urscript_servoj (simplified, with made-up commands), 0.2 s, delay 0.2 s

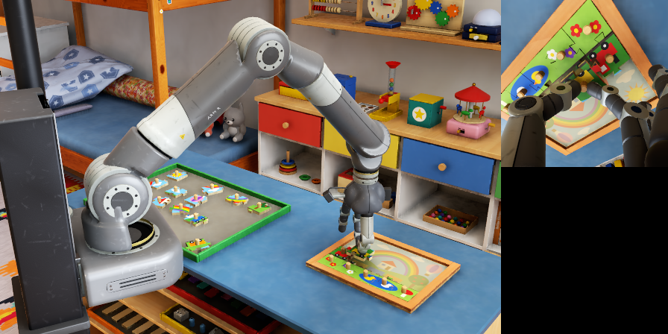R joints 5 44 10 92 -23 51 -74, 657 37 64, 0 0 -100, 36 93 0, 6, tips 0 -17 175, 30 95 176, 0 12 178, -30 95 176. Torso joints 740. Base. Camera -130 -1078 845, 37 84 -39, 91 -40 -2
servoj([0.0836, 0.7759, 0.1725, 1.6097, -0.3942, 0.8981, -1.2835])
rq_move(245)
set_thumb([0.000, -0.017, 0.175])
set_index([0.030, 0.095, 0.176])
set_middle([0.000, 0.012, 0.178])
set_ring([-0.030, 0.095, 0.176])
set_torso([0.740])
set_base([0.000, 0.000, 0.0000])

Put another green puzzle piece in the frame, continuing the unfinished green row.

servoj([0.0822, 0.7801, 0.1717, 1.6119, -0.3941, 0.8888, -1.2793])
rq_move(255)
set_thumb([0.000, -0.006, 0.171])
set_middle([0.000, -0.005, 0.170])
set_ring([-0.030, 0.094, 0.176])
